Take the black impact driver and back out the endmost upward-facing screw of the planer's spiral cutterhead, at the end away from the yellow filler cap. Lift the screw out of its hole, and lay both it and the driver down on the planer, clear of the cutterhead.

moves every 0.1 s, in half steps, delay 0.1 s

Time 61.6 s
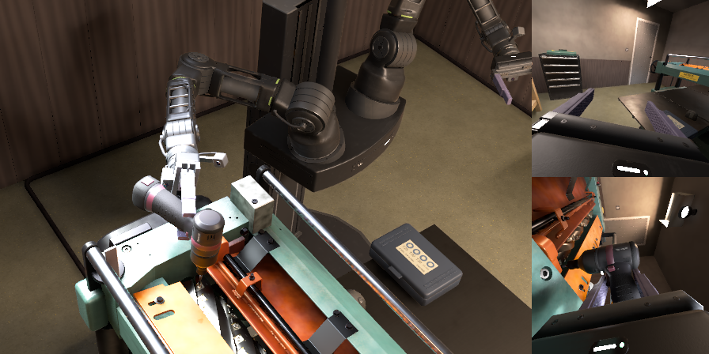C545 R481760473512498401516401504053e474779622 L702792633517513402402515485110e632723714

hold
hold
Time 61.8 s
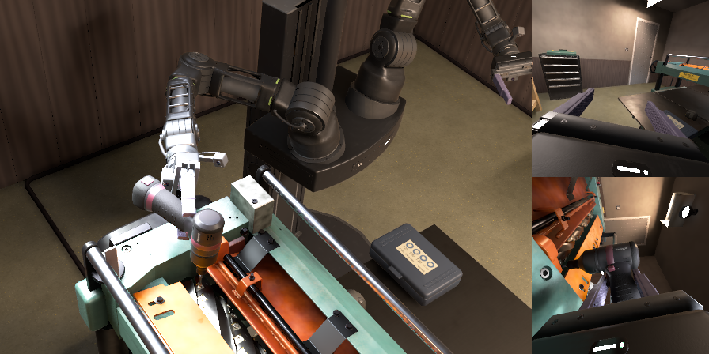C545 R481760473512499401516401503053e474779622 L702792633517514402402515485110e632723714

hold
hold
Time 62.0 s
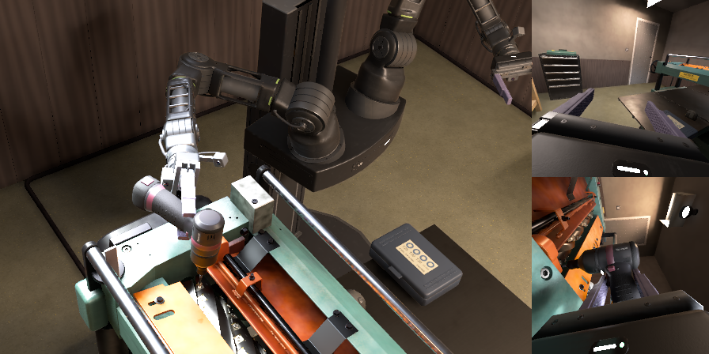C545 R480760473512499401516401503053e474779622 L702792633517514402402515485110e632723714

hold
hold
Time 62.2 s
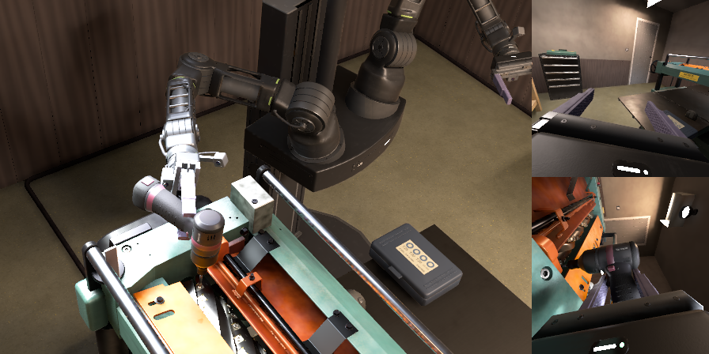C545 R480760473512499401516401503053e474779622 L702792633517514402402515485110e632723714

hold
hold
